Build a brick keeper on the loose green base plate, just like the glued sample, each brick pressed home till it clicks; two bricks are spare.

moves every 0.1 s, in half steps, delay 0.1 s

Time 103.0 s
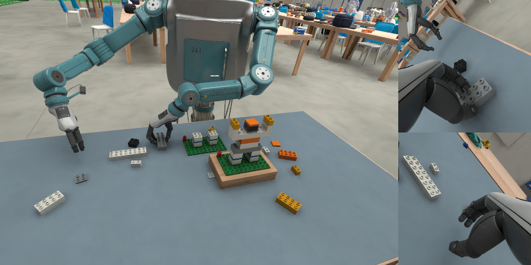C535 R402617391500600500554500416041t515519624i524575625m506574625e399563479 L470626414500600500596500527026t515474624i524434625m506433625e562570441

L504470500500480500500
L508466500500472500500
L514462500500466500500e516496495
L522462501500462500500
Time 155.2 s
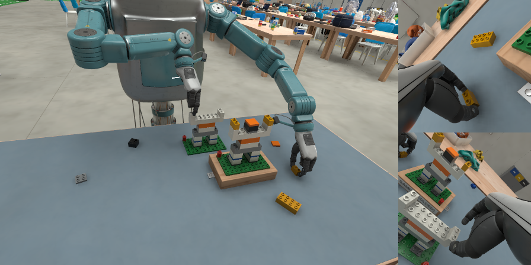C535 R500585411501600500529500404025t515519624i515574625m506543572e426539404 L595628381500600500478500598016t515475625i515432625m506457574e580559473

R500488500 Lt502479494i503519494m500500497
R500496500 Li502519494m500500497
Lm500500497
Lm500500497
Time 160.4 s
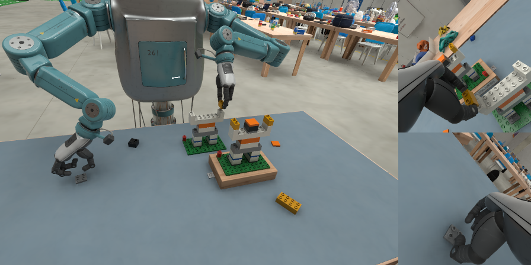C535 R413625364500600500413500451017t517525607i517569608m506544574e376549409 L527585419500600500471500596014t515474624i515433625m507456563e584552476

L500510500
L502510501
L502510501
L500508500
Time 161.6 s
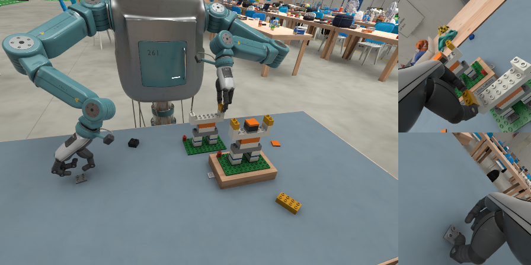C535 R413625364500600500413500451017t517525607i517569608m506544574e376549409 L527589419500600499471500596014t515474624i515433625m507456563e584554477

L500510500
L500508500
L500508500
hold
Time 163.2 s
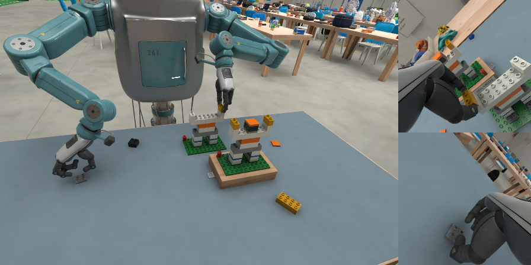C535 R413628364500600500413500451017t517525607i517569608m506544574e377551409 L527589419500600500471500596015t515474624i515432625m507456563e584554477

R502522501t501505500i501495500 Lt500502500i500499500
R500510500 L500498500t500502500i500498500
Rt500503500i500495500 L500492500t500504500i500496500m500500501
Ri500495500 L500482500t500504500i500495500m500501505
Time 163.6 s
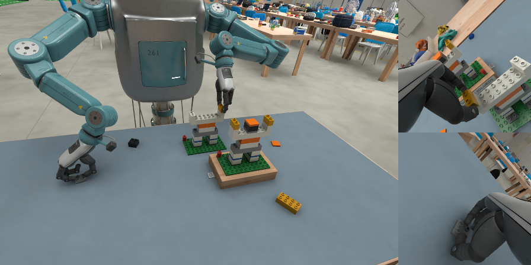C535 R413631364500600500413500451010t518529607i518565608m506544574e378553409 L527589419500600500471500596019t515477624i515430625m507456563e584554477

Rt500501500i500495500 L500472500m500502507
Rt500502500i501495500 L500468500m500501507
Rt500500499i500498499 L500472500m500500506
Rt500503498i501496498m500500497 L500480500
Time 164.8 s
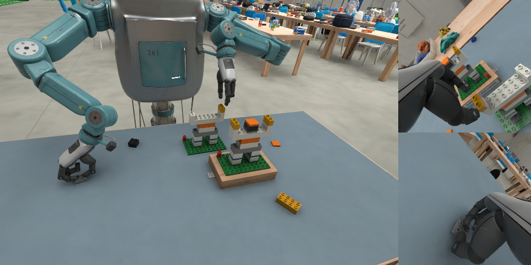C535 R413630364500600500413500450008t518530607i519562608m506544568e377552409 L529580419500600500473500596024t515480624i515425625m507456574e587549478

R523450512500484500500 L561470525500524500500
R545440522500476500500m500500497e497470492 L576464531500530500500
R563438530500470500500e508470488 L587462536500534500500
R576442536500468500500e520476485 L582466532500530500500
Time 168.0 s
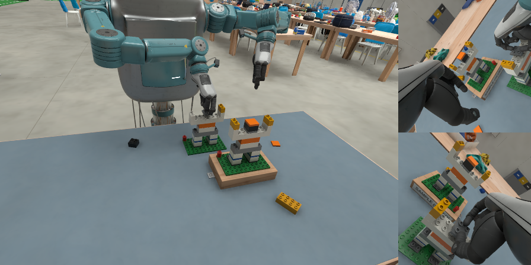C535 R513594414500600500532500405008t518530607i518561609m506545563e438541409 L557569431500600500510500599024t515480624i515425625m507456574e596529518

R499512502e497518503
R499512502500498500500e496526505
R498510499e497520503
R498508499e499514502
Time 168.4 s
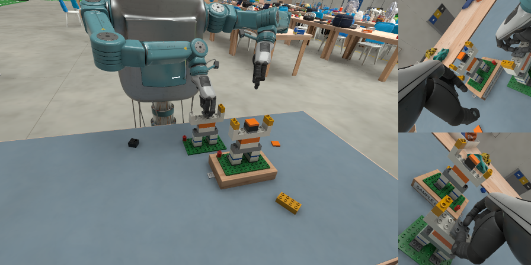C535 R513596414500600500532500405008t518530607i518561609m506545563e437545409 L557569431500600500510500599024t515480624i515425625m507456574e596529518

R501508498
R500508500
R500510500
R499516502
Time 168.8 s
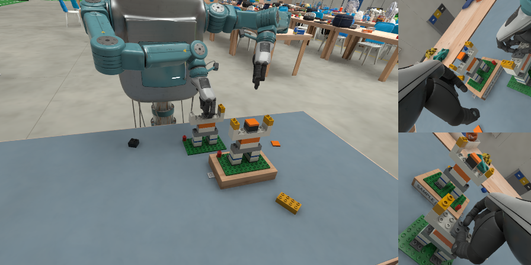C535 R513597414501600500533500405008t518530607i518562608m506545563e437546410 L557569431500600500510500599024t515480624i515425625m507456574e596529518

R499520502
R497522501
R497522501e498520505
Re499520506
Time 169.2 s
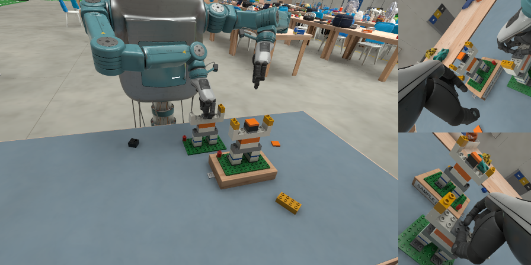C535 R513598414501600500533499405008t518531606i518562608m506545563e436548410 L557569431500600500510500599024t515480624i515425625m507456574e596529518

hold
hold
R497510501t500504499i501495499 L505502485502502501500
R497502501t500500501i500499500 L509506471502506501500
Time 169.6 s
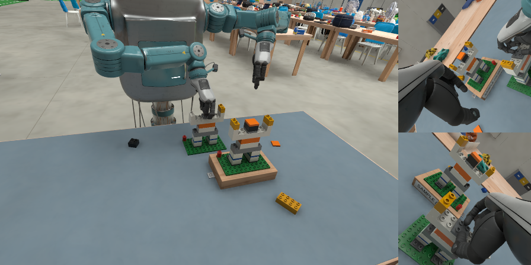C535 R513598414501600500533499405008t518531606i518562607m506545563e436548410 L557569431500600500511500599024t515480624i515425625m507456574e596530517

R498500499t500499500i500501500 L506520461500508500500
Rt500498500i500502500 L499536467498510499500
Rt500497500i500503500 L482556496500512500500
R500498500t499496500i499504500 L467570525500514500500
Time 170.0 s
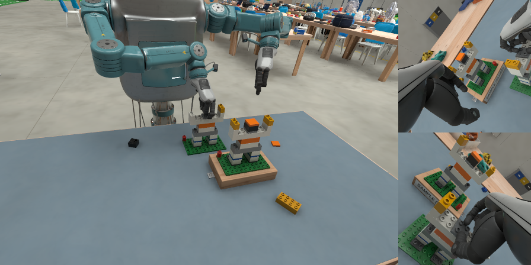C535 R513598414500600500533500405010t518529606i518563607m506545563e436548410 L557575424500600500517500599024t515480624i515425625m507456574e596534512

R499488502t499496500i499506500m500499504 L455574541498516499500
R497476501500496500500i499505500m500498507 L450572543498516499500
R487464501500488500500i499503500m500498508 L445572541499516502500
R469460497500480500500m500500506 L444572538501516503500
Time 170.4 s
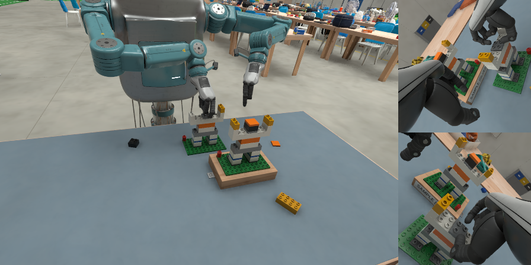C535 R512595414500600500535500406016t517525606i517569607m506543568e435546409 L548590432501600500528500596024t515480624i515425625m507456574e596536515

R439470495500472500500m500501504 L440572532502516501500
R413488494500466500500m500501503e393484465 L438572527500516500500
R400504493500462500500 L435572517500516500500
R400518493501460503500 L436570511500516500500e486558463
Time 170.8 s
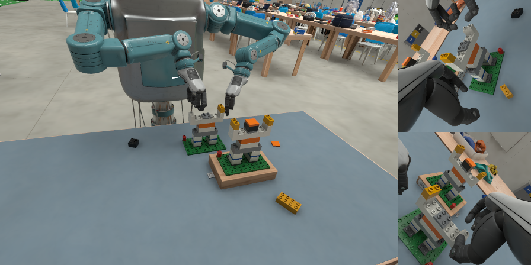C535 R498589413501600499554499416017t517525606i517570607m506544573e414543402 L535606438500600500539500592024t515480624i515425625m507456574e594545511

R402528494501460503500 L444562503500514500500
R404534494502462501500 L455550498500510500500
R404538494502462501500 L469536497500508500500
R407542493502462501500 L482524496
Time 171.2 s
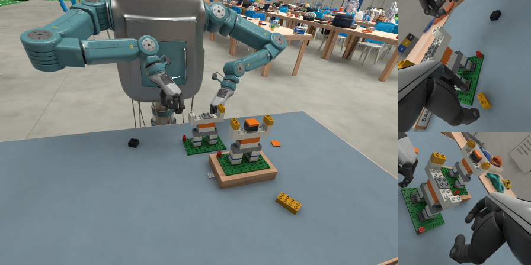C535 R477595412500600500576500435017t517525606i517570607m506544574e385543404 L524618439500600500548500588024t515480624i515425625m507456574e591555505

R408546494502462501500e381488546 L493512497500502500500
R410550495500462500500e395484550 L498504499
R415556495500462500500e410484550
R419560495502462501500
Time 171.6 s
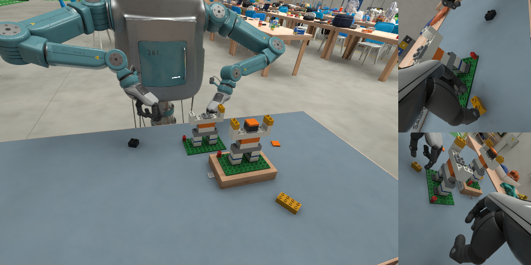C535 R458606411500600500591500459017t517525606i517570607m506544574e362541415 L522621439500600500549500587024t515480624i515425625m507456574e590557504

R434556495502468501500
R453550497500474500500
R473540497500480500500
R486528498500488500500
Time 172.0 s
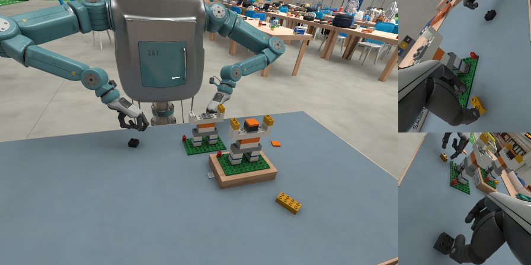C535 R445617410500600500598500480017t517525606i517570607m506544574e355539420 L522620438500600500549500587024t515480624i515425625m507456574e590557504

R496516498500494500500
hold
R500500500
hold
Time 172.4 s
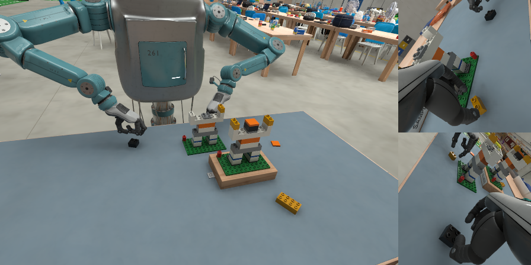C535 R444620410501600500599500484017t517525606i517570607m506544574e356540419 L522620438500600500549500587024t515480624i515425625m507456574e590557504

hold
Rt500498504i500503506m500500504
Rt500489513i501515515m499501520
Rt502476517i504527517m498522542
Rt501468513i505530510m500555546
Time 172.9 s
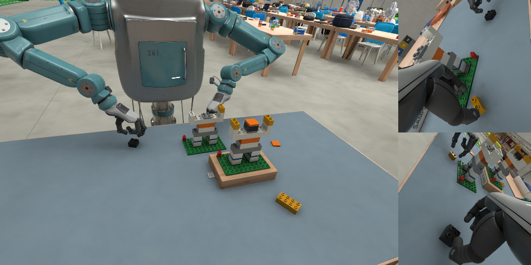C535 R444620410500600500599500484036t518515618i517585622m505545595e356540419 L522620438500600500549500587024t515480624i515425625m507456574e590557504

Rt500473505i506520502m501554531
Rt497486499m502541510
Rt497494499i502503500m501520500
hold
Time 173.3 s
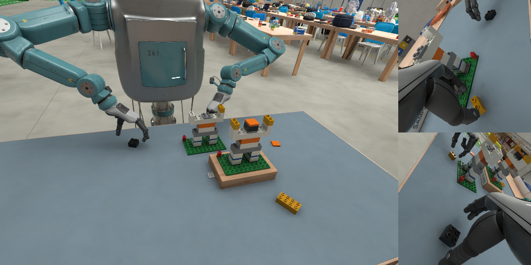C535 R444620410500600500599500484096t517490624i523604624m506599626e356540419 L522620438500600500549500587024t515480624i515425625m507456574e590557504

hold
Rt499506502i500498501m500498500 L502514501
Rt500512502i501494501m500491500 L503526503
Rt500516502i501489501m500488500 L503532503500502500500
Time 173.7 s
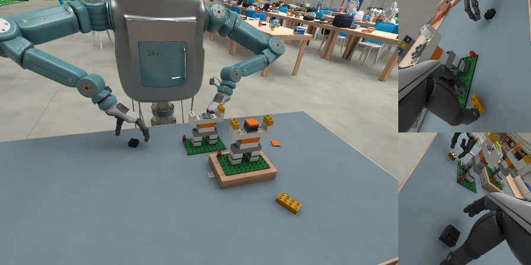C535 R444620410500600500599500484096t515493624i523603625m506603626e356540419 L522623439500600500549500587024t515480624i515425625m507456574e590558504

Rt500512500i500488500m500489500 L502530501t500498500i500503500
Rt500508499i500490499m500489500 L500520500t500496500i500505500
Rt500508499i500490499m500488500 L498510499i500505500
Rt500511500i500489500m500488500 Lt500496500i500505500
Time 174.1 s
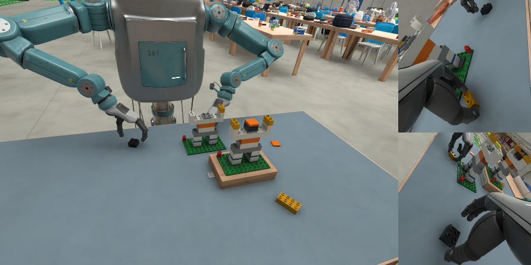C535 R444620410500600500599500484067t515507624i524588625m506588626e356540419 L523628439500600500550500587020t515477624i515429625m507456574e589560504

Rt500513500i500487500m500488500 L500502500t500497500i500505500
Rt500502500i500498500m500499500 Lt500497500i500505500
Rt500508499i500496500m500497499 Lt500498500
Rt500501500i500497500m500496500 Lt501490498i502511497m500500498
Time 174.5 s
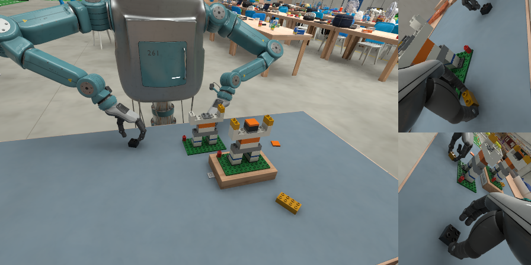C535 R444620410500600500599500484050t515515624i524580625m506581625e356540419 L522628439500600500550500587017t515476624i515432626m507456574e589560504

Rt500503500m500495500 Lt502482495i503518494m500500497
Rt500499500i500499500m500499500 Lt502480494i503520493m500500497
Rt500508499i500496500m500497499 Lt502478494i503520494m500500497
Rt500501500i500499500m500498500 L500498500m500500497
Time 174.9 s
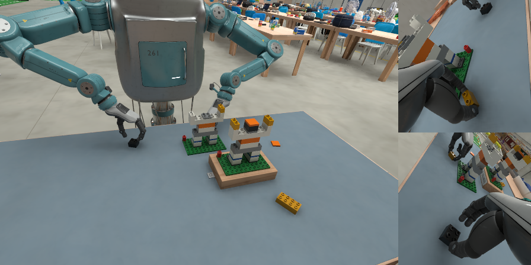C535 R444620410500600500599500484042t515519624i524575625m506576625e356540419 L523628439500600500550500587015t515475624i515434625m507456571e589560504

Rt500505500i500497500m500496500 L500488500m500500497
Rt500497500i500501500m500500501 L496476500m500500497
Rt500498500 L484462497500498500500
Ri500501500m500501500 L468452492t502480494m500500497
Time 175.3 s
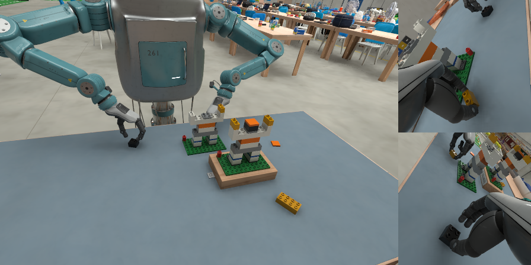C535 R444620410500600500599500484039t515520624i524574625m506574626e356540419 L521623439500600500549500587014t515474624i516433626m507456567e589559504

L447442485500494500500
L428436479500492500500m500500497
L421434471500490500500
L421434467500488500500e443538398
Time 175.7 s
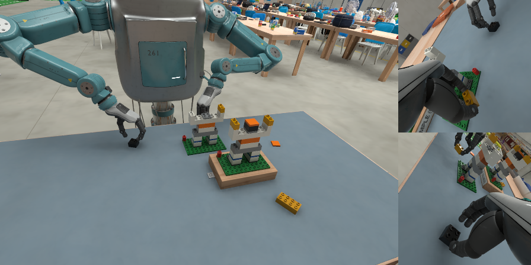C535 R444620410500600500599500484040t515519624i524574625m506574625e356540419 L508610434500600500544500590014t515474624i516433626m507456564e583566491

L423434461500486500500m500499498
L430434456500484500500
L440432447500478500500
L453430438501474498500
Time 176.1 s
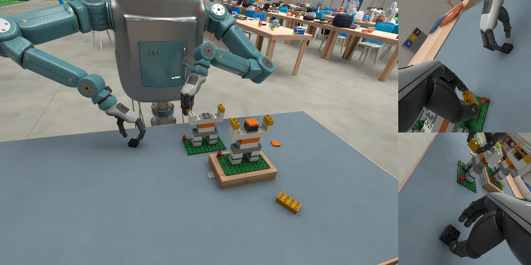C535 R444620410500600500599500484040t515519624i524574625m506574625e356540419 L493596425499600500533500595015t515474624i516433626m507455562e568571468

L477430429499470497500
L503432425498466499500
L532442429499464502500
L554454437500464500500
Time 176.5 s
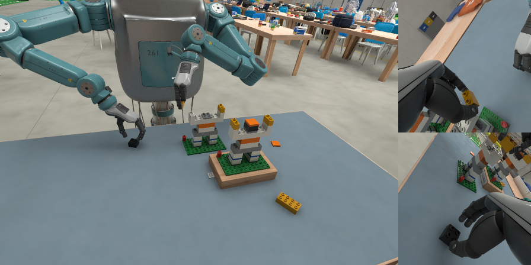C535 R444620410500600500599500484040t515519624i524574625m506574625e356540419 L491583411500600500512500599015t515474624i516433626m507455562e559567456

L569468452498464499500e523464493
L568480471498462499500e537458501
L543498502500464500500e526466501
L511512529500468500500e509480495
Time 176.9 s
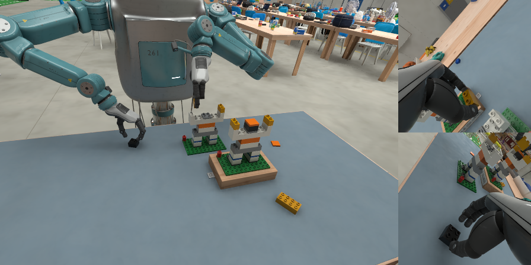C535 R444620410500600500599500484040t515519624i524574625m506574625e356540419 L505577403500600500485500599015t515474624i516433626m507455562e562559453

L482526540500478500500e494486489
L467530536498488499500e488484484
L473530521e492488488
L490526507e497492497
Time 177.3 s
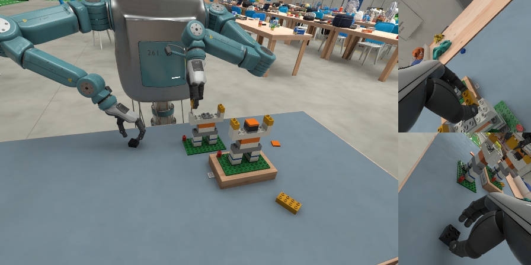C535 R444620410501600500599500484040t515519624i524574625m506574625e356540419 L500583410500600499471501596015t515474624i516433626m507455562e562555451

L500516500e506492501
L500506500502500501500e505488498
L500502500
hold
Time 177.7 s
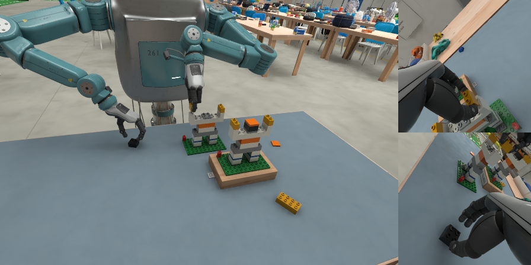C535 R444620410500600500599500484040t515519624i524574625m506574625e356540419 L500585410500600500471500596015t515474624i516433626m507455562e563553451

hold
hold
L500502500
L500508500e504494502
L500512500e504490500
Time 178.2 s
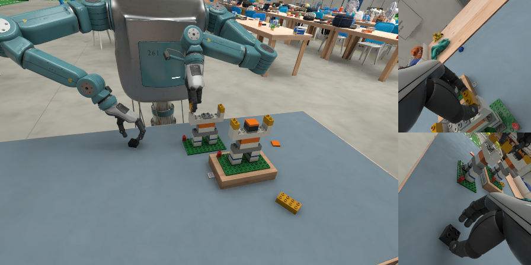C535 R444620410500600500599500484040t515519624i524574625m506574625e356540419 L500586410500600500471500596015t515474624i516433626m507455562e563553451

L502510501e504490500
L500508500t503480494i502520493e505488498
L500508500e503494499
L500506500
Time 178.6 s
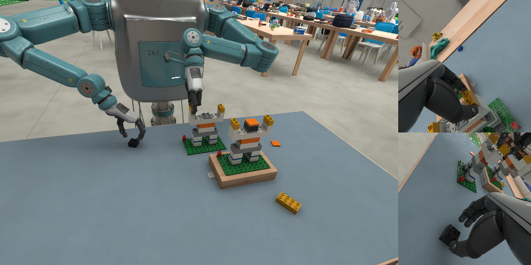C535 R444620410500600500599500484040t515519624i524574625m506574625e356540419 L501588410500600500471500596015t516474624i515434625m507455562e564551451

L500506500
L500504500
L500506500
hold
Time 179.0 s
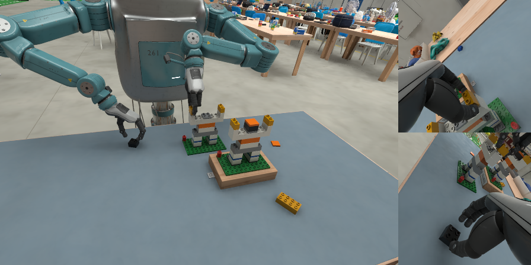C535 R444620410500600500599500484040t515519624i524574625m506574625e356540419 L501589410500600500471500596015t516474624i515434625m507455562e564551451

L500508500
L500510500
hold
L500500500500500500500
hold
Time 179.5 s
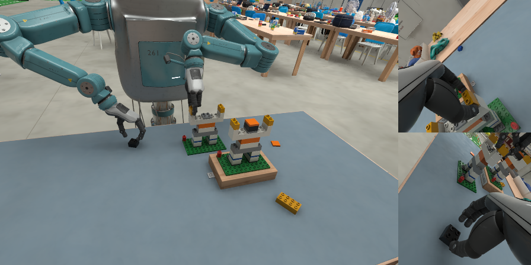C535 R444620410500600500599500484040t515519624i524574625m506574625e356540419 L501588410500600500471500596015t516474624i515434625m507455562e564551451

hold
hold
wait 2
Lt500480494
L500502500501504498500
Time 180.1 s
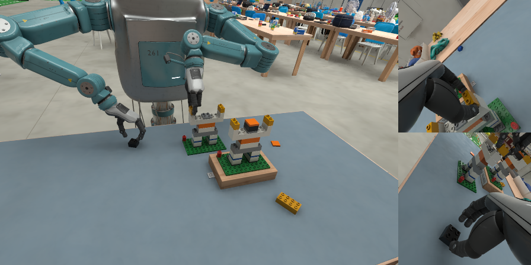C535 R444620410500600500599500484040t515519624i524574625m506574625e356540419 L501588410500600499471500596015t516474624i515434625m507455562e564551451

L500500500501508498500
L500498500500506500500
hold
L500502500
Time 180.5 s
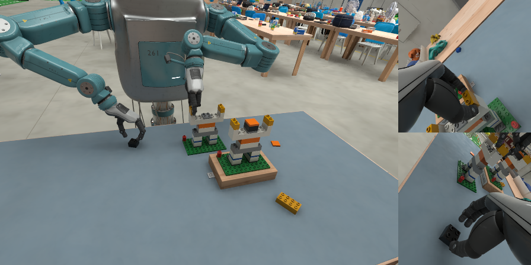C535 R444620410500600500599500484040t515519624i524574625m506574625e356540419 L500588410500600500475500597015t515474624i515434625m507455562e565551451

L500504500
hold
hold
hold
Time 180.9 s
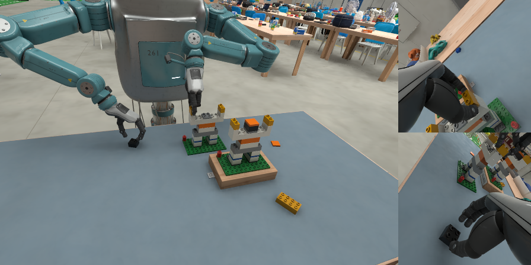C535 R444620410500600500599500484040t515519624i524574625m506574625e356540419 L500589410500600500475500597015t515474624i515434625m507455562e565551451

L498502499
L500502500
hold
L502502501
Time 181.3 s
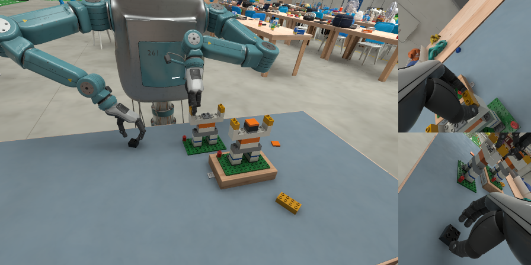C535 R444620410500600500599500484040t515519624i524574625m506574625e356540419 L500589410500600500475500597015t515474624i515434625m507455562e565551451

hold
hold
L500502500
L500504500
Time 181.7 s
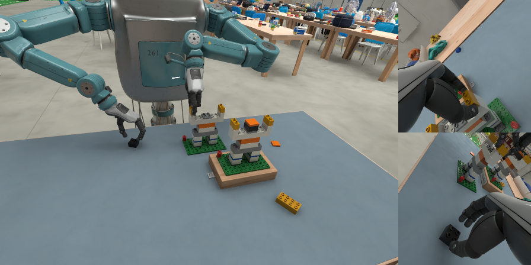C535 R444620410500600500599500484040t515519624i524574625m506574625e356540419 L501589410500600500475500597015t515474624i515434625m507455562e565551452

L500506500
L500506500
L500508500
L500508500
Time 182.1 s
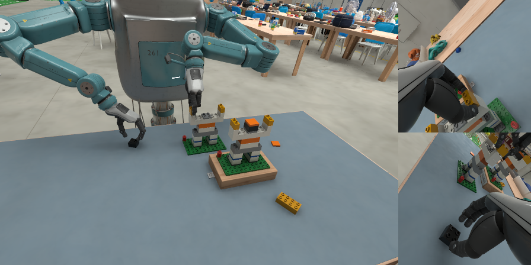C535 R444620410500600500599500484040t515519624i524574625m506574625e356540419 L500589410500600499475501597015t515474624i515434625m507455562e565551452

L500508500
L500508500
L500508500
L500500500
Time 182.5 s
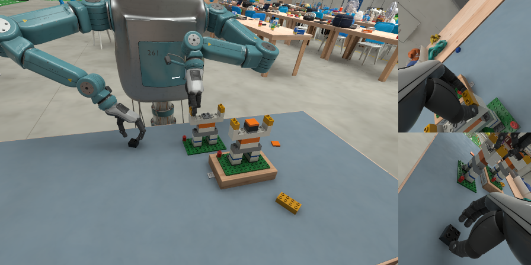C535 R444620410501600500599500484040t515519624i524574625m506574625e356540419 L500590410500600499475501597015t515474624i515434625m507455562e565552452

hold
hold
hold
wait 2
R502514501 L500500500t500488497i502511497
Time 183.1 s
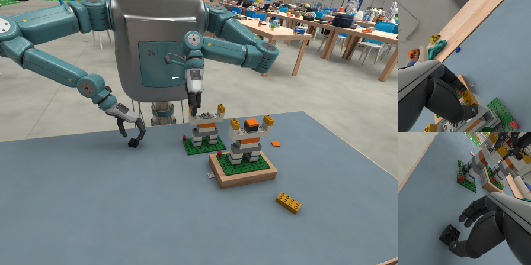C535 R444620410500600500599500484040t515519624i524574625m506574625e356540419 L500589410500600500475500597015t515474624i515434625m507455562e565552452

R503528503 L500498500t500499500i500501500
R503534503 Lt500501500i500499500
R500530500t500502500i500497500m500497500 Lt500502500i500499500
R500520500t500505500i500495500m500495500 Lt500502500i500499500
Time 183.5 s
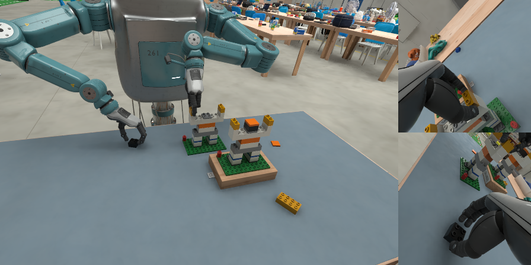C535 R444626410500600500599500484040t515520624i524574625m506574625e357543419 L500589410500600500475500597018t515476624i515431625m507455562e565552452

R500512500 L500496500t500502500i500498500
Rt500504500i500495500m500495500 L500488500t500505500i500494500m500501504
Rt500503500i500495500m500495500 L500476500t500504500m500502507
Rt500500501i500495500m500495500 L500462500m500502508
